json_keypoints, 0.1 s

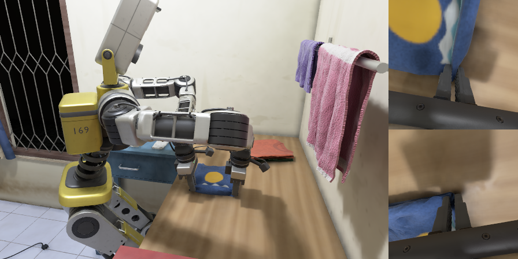R 416 -200 20, -1 12 -99, -49 -87 -10, 7. L 281 -128 21, 20 0 -98, -50 -86 -10, 8. Base. Camera 14 -921 563, 30 88 -36, 95 -32 1
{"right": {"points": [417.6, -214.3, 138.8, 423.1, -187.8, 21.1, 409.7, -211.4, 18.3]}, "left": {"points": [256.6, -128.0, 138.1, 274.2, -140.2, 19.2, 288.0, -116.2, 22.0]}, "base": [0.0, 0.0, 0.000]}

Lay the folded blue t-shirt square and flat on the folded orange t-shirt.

{"right": {"points": [418.7, -214.1, 135.8, 423.2, -188.9, 17.9, 411.2, -210.1, 15.5]}, "left": {"points": [258.3, -127.2, 134.4, 276.2, -137.5, 15.6, 288.5, -116.1, 18.2]}, "base": [0.1, 0.0, 0.000]}
